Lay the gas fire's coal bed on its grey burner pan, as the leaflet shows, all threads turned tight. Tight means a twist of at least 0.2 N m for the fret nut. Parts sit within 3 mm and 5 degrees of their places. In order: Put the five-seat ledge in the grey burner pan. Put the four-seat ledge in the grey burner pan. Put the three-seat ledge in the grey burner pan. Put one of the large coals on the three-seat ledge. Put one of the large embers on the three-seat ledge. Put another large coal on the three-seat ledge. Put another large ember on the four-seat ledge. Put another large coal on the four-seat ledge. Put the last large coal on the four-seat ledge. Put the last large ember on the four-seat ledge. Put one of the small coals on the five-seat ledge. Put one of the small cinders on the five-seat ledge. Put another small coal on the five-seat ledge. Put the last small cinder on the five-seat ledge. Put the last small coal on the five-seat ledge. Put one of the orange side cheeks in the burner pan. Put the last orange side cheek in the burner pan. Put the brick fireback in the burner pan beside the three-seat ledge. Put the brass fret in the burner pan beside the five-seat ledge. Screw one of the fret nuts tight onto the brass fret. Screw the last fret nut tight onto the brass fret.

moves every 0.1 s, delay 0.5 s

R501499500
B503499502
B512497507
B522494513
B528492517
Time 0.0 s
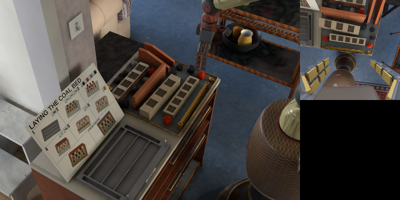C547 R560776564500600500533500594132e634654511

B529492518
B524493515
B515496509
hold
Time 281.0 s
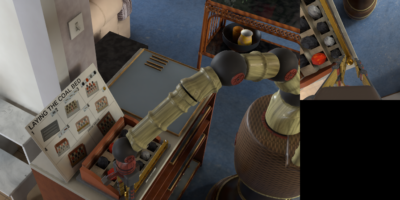C547 R482823426500600500562500422032e563698465

R512469520500497501500
R521471534500491501500
R528482545500486500500
R530491550500484499500
R530499550500483499500
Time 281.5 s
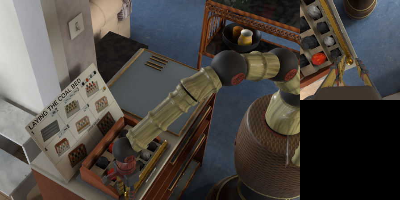C547 R482823426500600500562500422036e564697465

R530502550501483499500
R530503550501484499500
R530502550501484499500
R531502550500484499500
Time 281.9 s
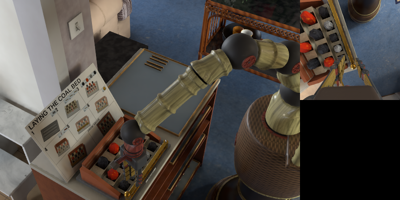C547 R489812438498600500570501429036e572685473

R531501550501484500500
R531502550501484500500
R530502550501483500500
R530503550501483499500
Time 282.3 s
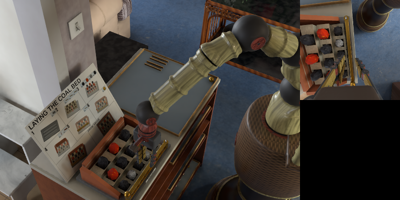C547 R501813459499600499585501448036e580677484

R530502550501484499500
R530502550501484499500
R530502550501484500500
R530502550501483500500
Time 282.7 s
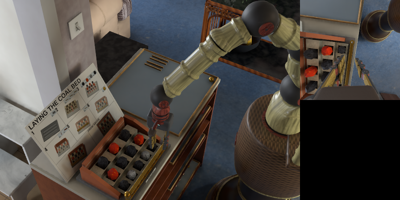C547 R513814479499600499595501468036e588671493

R530502550501483500500
R530502550501483500500
R530502550501484499500
R530502550501484499500
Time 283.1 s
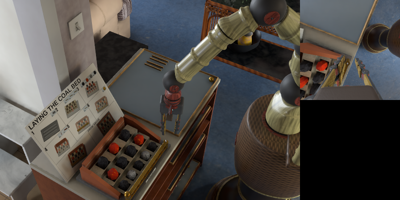C547 R524816500499600499600500491036e595668502

R529502551501484500500
R530502551501483500500
R530502551501483500500
R530503550502484499500
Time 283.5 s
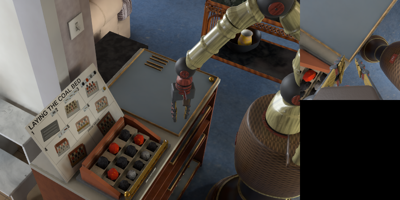C547 R536818521499600499599501515036e601666510

R530503550502484499500
R529502550501484500500
R529502551501484500500
R529502551501484500500
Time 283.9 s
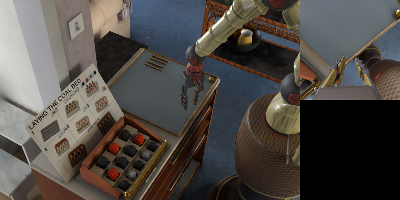C547 R548819541499600499593502538036e606665519

R529502551502483499500
R529503551502483499500
R529504550502483500500
R526506545501486500500
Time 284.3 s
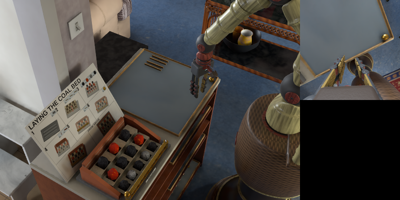C547 R559821562499600499581502558036e610666527

R520507535501490499500
R513507521501494499500
R505503509
hold
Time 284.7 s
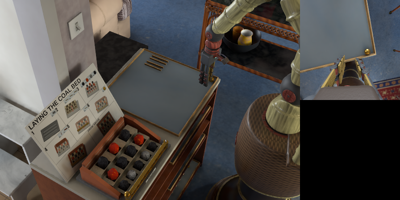C547 R571822583499600499565502576036e613668538

hold
hold
hold
hold
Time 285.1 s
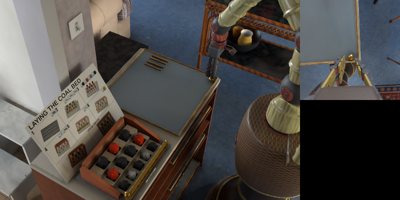C547 R580826598499600499553502585036e615672547

R499499499
hold
hold
hold
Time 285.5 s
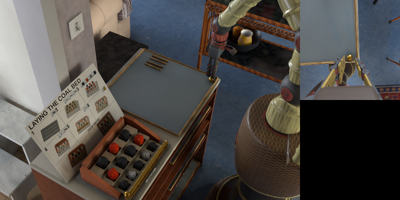C547 R580826598499600500552501585036e615672547

R501507498500500500503
R501516497
R501519497
R501514499501500500500
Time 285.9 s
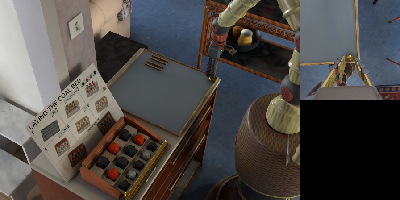C547 R579826598499600500552501585036e614672547

R501507499
hold
hold
hold
hold
